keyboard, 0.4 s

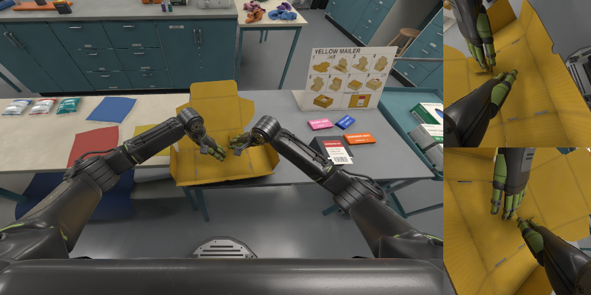R 111 583 381, 26 96 -12, -56 26 79, 29, tips 55 104 74, 27 143 97, 4 152 103, -18 145 97, -40 123 85. L -81 593 367, -39 91 -16, -83 -42 -37, 30, tips 56 -104 74, 27 -143 97, 5 -154 100, -18 -145 97, -40 -123 85. Base. Head 0 54. Camera 1429, 0 81 59, 100 0 0

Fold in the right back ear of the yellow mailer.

R> d18 r48 s34 k4 q1 l2 L> x15 middle 0 2 2
